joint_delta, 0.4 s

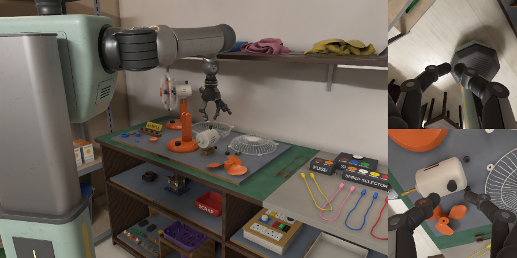R joints 95 40 -108 66 -76 10 162, 635 -358 974, 2 1 -100, 70 -71 0, 32, tips 0 -26 145, 23 103 129, 0 24 147, -23 100 131. L joints -43 120 18 121 -55 5 -117, 409 396 964, -1 0 -100, 25 -97 -1, 3, tips 0 11 145, 23 -103 129, 0 -9 146, -23 -103 129. Torso joints 809. Base. Camera -724 -541 1369, 93 18 -31, 18 -98 -2

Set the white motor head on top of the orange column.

R509497488501502509503503t500498501i500499501m500503500r500501498 L501500500500499500500499t500500499i500500500m500500500r500500500 B500500500
